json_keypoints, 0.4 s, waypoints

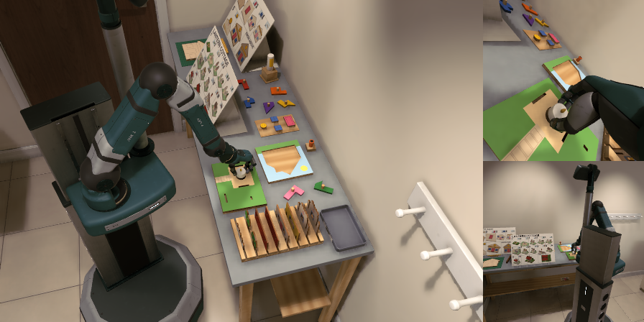R 108 476 829, -1 -1 -100, 14 99 -1, 31, tips 15 23 125, 21 69 125, 4 68 125. Base. Camera 931 -115 2072, -53 38 -76, 57 82 1
{"arm": {"points": [109.0, 477.0, 949.1, 104.4, 450.6, 829.4, 111.6, 500.7, 828.8], "thumb": [15.5, 22.9, 124.5], "index": [21.5, 68.9, 125.4], "middle": [4.0, 68.1, 125.1]}, "base": [0.0, 0.0, 0.000]}

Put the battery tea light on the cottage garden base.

{"arm": {"points": [108.7, 477.4, 945.1, 105.4, 457.8, 825.4, 110.6, 493.4, 824.8], "thumb": [16.2, 31.1, 123.3], "index": [21.2, 64.4, 124.4], "middle": [4.1, 65.0, 124.2]}, "base": [0.4, 0.0, 0.000]}
